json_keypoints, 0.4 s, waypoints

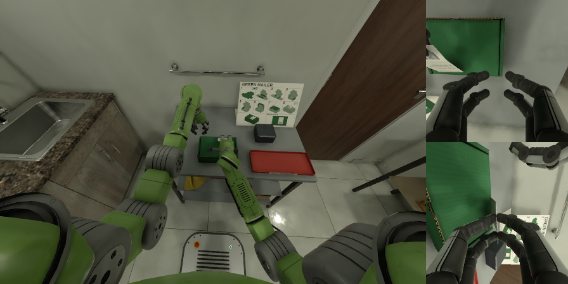R 595 -40 953, 85 1 -52, 52 1 85, 0, tips 18 -6 146, 18 5 146, -18 6 146, -18 -5 146. L 653 107 970, 9 -6 -99, -1 100 -6, 26, tips 19 21 147, 18 -21 147, -18 -21 146, -18 21 147. Base. Camera 108 5 1571, 61 3 -79, 5 -100 0
{"right": {"points": [492.7, -41.4, 1015.4, 589.8, -40.0, 944.2, 600.2, -39.8, 961.2], "thumb": [18.3, -5.8, 145.5], "index": [18.4, 5.4, 145.9], "middle": [-18.4, 6.4, 146.1], "ring": [-18.4, -4.6, 146.3]}, "left": {"points": [642.0, 114.4, 1088.8, 652.8, 130.2, 968.2, 653.1, 84.1, 971.0], "thumb": [18.6, 21.1, 146.9], "index": [18.4, -21.0, 146.8], "middle": [-18.4, -20.7, 146.4], "ring": [-18.4, 21.0, 146.6]}, "base": [0.0, 0.0, 0.000]}

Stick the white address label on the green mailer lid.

{"right": {"points": [481.5, -23.2, 988.2, 574.4, -21.5, 911.6, 585.8, -21.3, 928.1], "thumb": [18.3, 4.3, 140.4], "index": [18.4, -12.1, 136.5], "middle": [-18.4, -12.1, 136.5], "ring": [-18.4, 15.0, 135.6]}, "left": {"points": [661.2, 15.0, 1074.1, 665.0, 37.0, 953.9, 665.7, -8.9, 954.3], "thumb": [18.6, 20.5, 146.3], "index": [18.4, -21.5, 146.5], "middle": [-18.4, -21.0, 146.4], "ring": [-18.4, 20.6, 146.7]}, "base": [0.0, -0.4, 0.000]}
